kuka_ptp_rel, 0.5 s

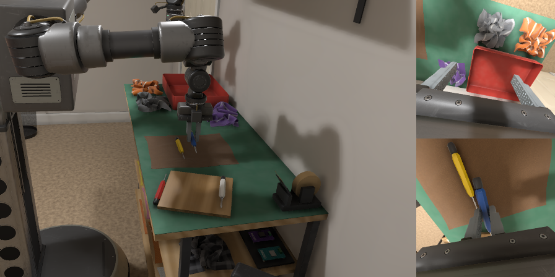R joints 99 12 -112 100 -68 5 -86, 495 -95 76, -1 0 -100, 99 -10 -1, 16. L joints -42 139 45 101 -74 32 141, 506 381 297, 0 0 -100, 0 100 0, 110. Torso joints 674. Base. Camera 212 -1134 608, 28 85 -44, 96 -27 8

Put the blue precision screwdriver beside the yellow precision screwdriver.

R: PTP_REL {A1 -3.14, A2 -9.21, A3 -0.36, A4 -8.90, A5 1.21, A6 0.02, A7 -3.06}
R: GRIP(0.4)
L: PTP_REL {A1 -0.04, A2 0.11, A3 0.03, A4 -0.05, A5 0.00, A6 0.03, A7 0.04}
